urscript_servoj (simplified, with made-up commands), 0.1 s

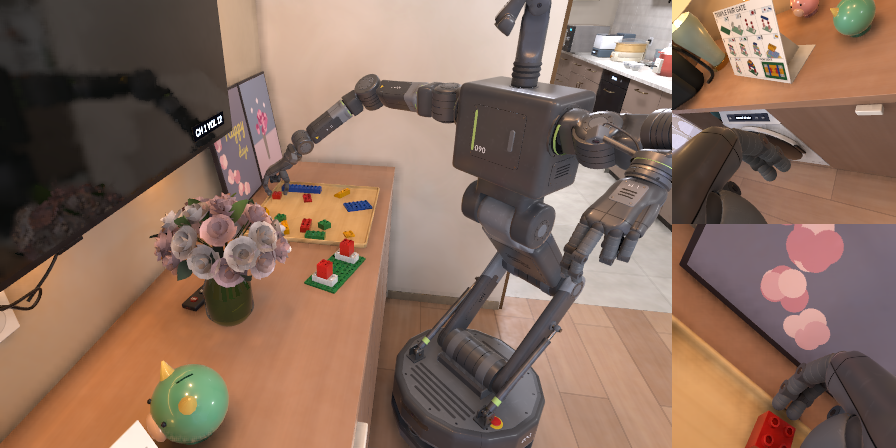R joints 85 85 -123 66 -97 19 -146, 374 -720 33, 0 0 -100, 80 -61 0, 45, tips 15 16 125, 23 77 126, 6 77 126, -10 40 66, -21 39 60. L joints 57 103 -38 124 90 -66 28, 359 418 328, 0 0 -100, -100 0 0, 77, tips 15 0 124, 24 -93 126, 6 -93 125, -10 -40 66, -21 -39 60. Torso joints 298. Base. Camera 983 671 692, -47 -75 -47, -84 54 0
right: servoj([1.4874, 1.4820, -2.1459, 1.1565, -1.6933, 0.3332, -2.5486])
right: rq_move(134)
right: set_thumb([0.015, 0.016, 0.125])
right: set_index([0.023, 0.077, 0.126])
right: set_middle([0.006, 0.077, 0.126])
right: set_ring([-0.010, 0.040, 0.066])
right: set_little([-0.021, 0.039, 0.060])
left: servoj([0.9862, 1.8042, -0.6677, 2.1623, 1.5650, -1.1514, 0.4844])
left: rq_move(49)
left: set_thumb([0.015, 0.000, 0.124])
left: set_index([0.024, -0.093, 0.126])
left: set_middle([0.006, -0.093, 0.125])
left: set_ring([-0.010, -0.040, 0.066])
left: set_little([-0.021, -0.039, 0.060])
set_torso([0.298])
set_base([0.000, 0.000, 0.0000])

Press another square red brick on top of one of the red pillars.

right: servoj([1.4944, 1.5160, -2.1419, 1.2113, -1.7871, 0.3407, -2.4708])
right: set_ring([-0.010, 0.040, 0.065])
left: rq_move(50)
left: set_ring([-0.010, -0.040, 0.065])
left: set_little([-0.021, -0.040, 0.059])
set_base([0.000, 0.000, 0.0003])
